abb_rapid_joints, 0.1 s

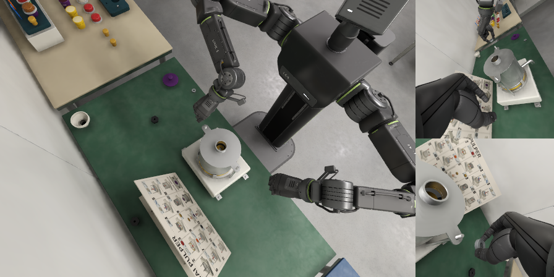R joints 119 37 -117 122 65 -71 73, 499 -116 1052, 5 -24 -97, 97 23 0, 6, tips 12 27 105, 13 55 106, 5 37 53, -8 36 47, -18 35 43. L joints 113 73 -100 114 113 -63 -21, 458 238 1103, 0 0 -100, -50 87 0, 12, tips 13 -22 105, 13 -57 105, 5 -37 62, -9 -34 55, -18 -32 50. Torso joints 735. Base. Camera 759 178 1844, -27 -25 -93, -80 59 7
T_ROB_R: MoveAbsJ [119.5,36.8,-116.9,121.7,64.7,-70.7,72.8], vmax, fine, tool0;
T_ROB_R: g_MoveTo 6.4;
T_ROB_R: Set_thumb [11.7,27.0,104.8];
T_ROB_R: Set_index [12.7,54.8,105.8];
T_ROB_R: Set_middle [5.3,37.2,52.9];
T_ROB_R: Set_ring [-8.5,35.7,47.1];
T_ROB_R: Set_little [-18.4,35.3,43.2];
T_ROB_L: MoveAbsJ [112.7,72.6,-100.3,113.5,113.4,-62.7,-21.2], vmax, fine, tool0;
T_ROB_L: g_MoveTo 11.7;
T_ROB_L: Set_thumb [13.0,-22.3,104.8];
T_ROB_L: Set_index [12.7,-56.6,104.9];
T_ROB_L: Set_middle [5.2,-36.5,62.3];
T_ROB_L: Set_ring [-8.5,-33.6,55.4];
T_ROB_L: Set_little [-18.3,-32.4,49.6];
Set_torso [735.0];
Set_base [0.0,0.0,0.0];

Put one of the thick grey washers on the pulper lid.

T_ROB_R: MoveAbsJ [119.3,31.3,-117.6,120.4,64.7,-69.1,75.7], vmax, fine, tool0;
T_ROB_R: g_MoveTo 0.0;
T_ROB_R: Set_thumb [12.9,40.1,100.8];
T_ROB_R: Set_index [14.6,41.4,101.9];
T_ROB_R: Set_middle [5.2,37.3,53.3];
T_ROB_R: Set_ring [-8.6,35.9,47.6];
T_ROB_R: Set_little [-18.1,35.4,43.3];
T_ROB_L: MoveAbsJ [112.6,72.6,-100.3,113.5,113.4,-62.7,-21.2], vmax, fine, tool0;
T_ROB_L: g_MoveTo 11.1;
T_ROB_L: Set_thumb [13.1,-22.4,104.8];
T_ROB_L: Set_index [12.6,-56.3,104.8];
T_ROB_L: Set_middle [4.9,-36.3,62.3];
T_ROB_L: Set_ring [-8.6,-33.5,55.4];
T_ROB_L: Set_little [-17.8,-32.5,48.9];
Set_base [0.1,-0.1,0.0];
